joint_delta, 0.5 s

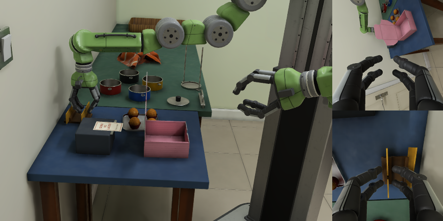R joints 34 36 39 14 35 -108 44, 559 -518 48, 0 0 -100, 73 -69 0, 20, tips 18 -18 146, 18 18 147, -18 18 146, -18 -17 147. L joints 25 -28 85 65 124 -138 -10, 480 129 301, 28 -86 -42, -13 40 -91, 23, tips 18 20 147, 18 -19 146, -18 -19 146, -18 20 146. Torso joints 702. Base. Camera 1209 648 652, -61 -67 -42, -75 65 5

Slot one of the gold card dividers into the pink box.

R500496502502499502500492t500505500i500495500m500496500r500505500 L500500500500500500501500t500500500i500500500m500500500r500500500 B500500500
